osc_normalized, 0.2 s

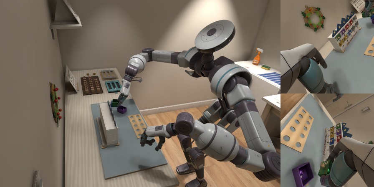R 706 -179 117, 42 -15 -90, 34 94 0, 26, tips 21 26 153, 22 90 154, 9 55 79. L 654 332 152, 13 -7 -99, -86 49 -15, 36, tips 22 -19 153, 21 -97 154, 9 -54 92. Base. Camera 972 1013 909, -29 -81 -51, -95 31 5

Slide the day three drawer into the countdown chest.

[0.010, 0.188, -0.080, 0.008, 0.001, 0.250, 0.82, 0.000, 0.000, 0.000, 0.000, 0.000, 0.000, 0.000, 0.000, 0.000, 0.000, 0.000, 0.000, 0.000, 0.000, 0.000, 0.39, 0.000, 0.000, 0.000, 0.000, 0.000, 0.000, 0.000, 0.000, 0.000, 0.000, 0.000, 0.000]
